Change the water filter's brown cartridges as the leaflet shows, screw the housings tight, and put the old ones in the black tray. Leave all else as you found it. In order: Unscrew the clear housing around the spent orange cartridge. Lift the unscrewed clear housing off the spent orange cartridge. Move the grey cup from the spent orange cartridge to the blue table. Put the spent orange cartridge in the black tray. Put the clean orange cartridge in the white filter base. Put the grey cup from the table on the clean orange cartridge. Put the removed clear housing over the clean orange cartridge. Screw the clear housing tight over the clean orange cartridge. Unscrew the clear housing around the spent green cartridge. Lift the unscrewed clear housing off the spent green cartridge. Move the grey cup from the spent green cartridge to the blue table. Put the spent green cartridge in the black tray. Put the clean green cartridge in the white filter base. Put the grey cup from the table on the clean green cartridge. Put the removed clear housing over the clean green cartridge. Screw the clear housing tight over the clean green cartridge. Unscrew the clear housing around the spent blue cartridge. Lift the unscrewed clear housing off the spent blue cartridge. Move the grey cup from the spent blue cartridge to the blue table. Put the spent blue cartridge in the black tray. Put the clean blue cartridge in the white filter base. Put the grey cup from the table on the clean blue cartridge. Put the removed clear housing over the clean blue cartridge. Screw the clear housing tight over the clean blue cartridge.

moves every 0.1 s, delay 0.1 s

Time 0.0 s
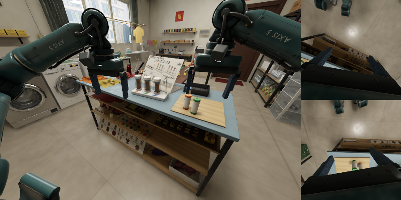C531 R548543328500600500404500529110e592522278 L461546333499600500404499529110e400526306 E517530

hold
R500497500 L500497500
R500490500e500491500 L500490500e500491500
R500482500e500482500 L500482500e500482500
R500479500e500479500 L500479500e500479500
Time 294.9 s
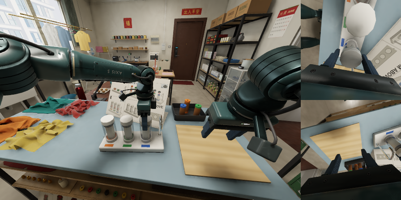C528 R549563304504594534401500511063e620527274 L493578337499600500502500600067e435509291 E495528

L500500500500500500460
L500500500500500500460
L500500500500501500460
L500500499499501500460
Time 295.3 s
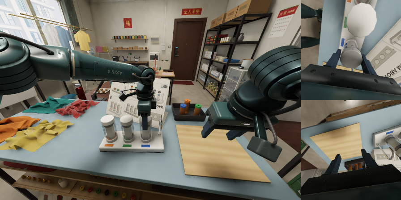C528 R549563304504594534401500511063e619527274 L493578337499600500502500600055e435508291 E495528

L500500499499500500490
L500500499499500500490
L500500499499500500490
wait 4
L500500499499512500500
L500500499499526500500
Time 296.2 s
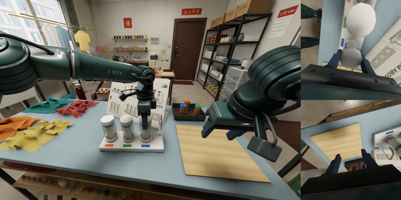C528 R549563304504594534401500511063e619527274 L493578337499600500502500600055e435508291 E495528

L500500499500539500500
L500500499500549500500
L500500499500553499500
L500500499500553499500
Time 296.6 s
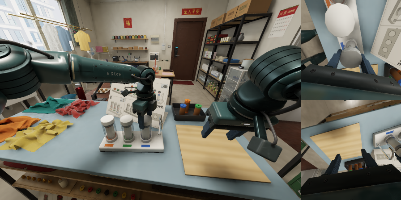C528 R549563304504594534401500511063e619527274 L493578337499600500555501584055e433512293 E495528

L500500499500554499500
L500500499500554499500
L500500499500553499500
L500500499500553499500
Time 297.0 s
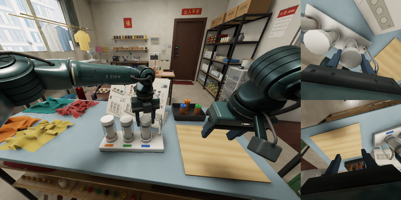C528 R549563304504594534401500511063e619527274 L493578337499600500598501518055e431517295 E495528

L499499499500553499500e497506502
L499499499500553499500
L499499499500553499500
L499499499500554499500
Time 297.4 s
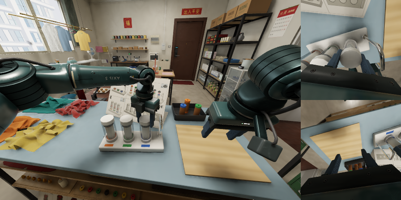C528 R549563304504594534401500511063e619527274 L493578337499600500575501434055e429521297 E495528

L499499500500554499500
L499499500500553499500
L499499500500553499500
L499499500500554499500
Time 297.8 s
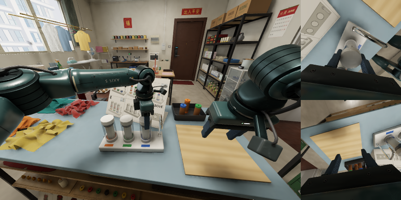C528 R549563304504594534401500511063e619527274 L493578337499600500514500401055e428524298 E495528

L499499500500554499500
L500499500500553499500
L500499500500554500500e500504501
L500499500500552500500
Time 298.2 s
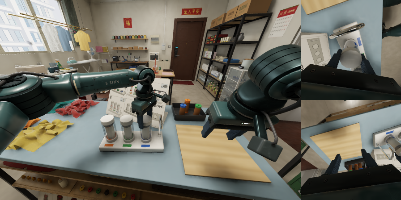C528 R549563304504594534401500511063e619527274 L493578337499600500438499422055e428528299 E495528

L500499500500547500500
L500499500500539500500
L500499500500528500500
L500499500500518500500
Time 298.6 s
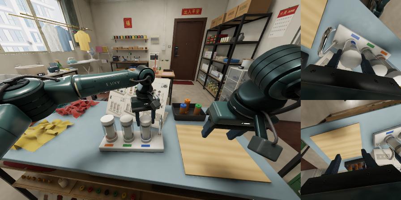C528 R549563304504594534401500511063e619527274 L493578337499600500402499480055e428530299 E495528

L500499500500513500500
L500499500500509500500
hold
L500499500500503500500
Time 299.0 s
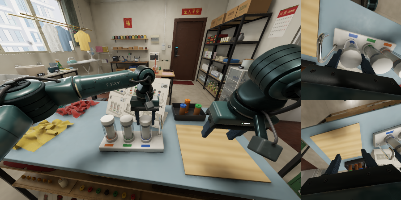C528 R549563304504594534401500511063e619527274 L493579337499600500400499500055e428531300 E495528

hold
hold
L500499500500503500525
hold
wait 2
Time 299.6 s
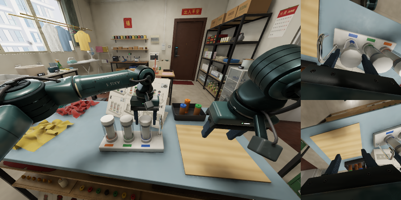C528 R549563304504594534401500511063e619527274 L493578337499600500400499501071e428531300 E495528

hold
hold
L500494500
L500483500
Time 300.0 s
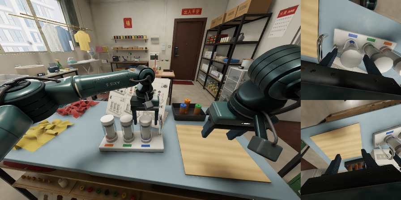C528 R549563304504594534401500511063e619527274 L493578337499600500400499502080e428531300 E495528

L496473498
L490466494
L480468487
L468475479
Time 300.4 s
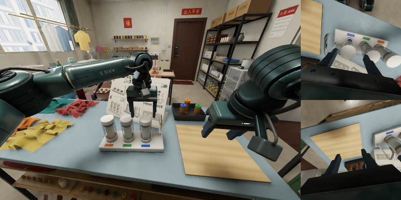C528 R549563304504594534401500511063e619527274 L490566335499600500400499502080e427526298 E495528

L459480474e458489483
L456484471
L456487470
L458489471e459493473
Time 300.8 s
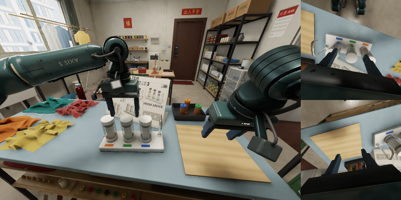C528 R549563304504594534401500511063e619527274 L472557323499600500400499502080e410521291 E495528

L464491476e468489473
L473493482e477494479
L485496490
L494498496
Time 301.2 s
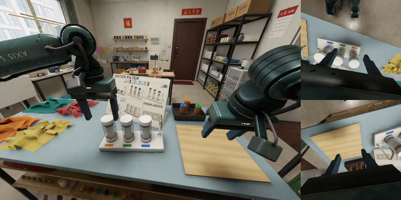C528 R549563304504594534401500511063e620527274 L458554314499600500400499502080e395519280 E495528

hold
hold
hold
hold
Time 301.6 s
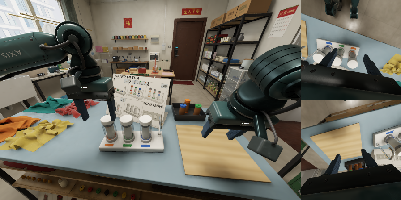C528 R549563304504594534401500511063e619527274 L457553313499600500400499502080e394519279 E495528

hold
hold
hold
hold
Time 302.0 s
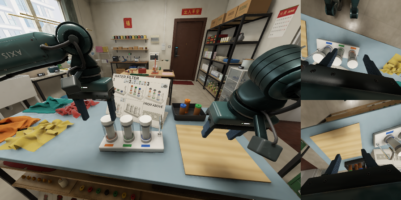C528 R549563304504594534401500511063e619527274 L457553313499600500400499502080e394519279 E495528

done
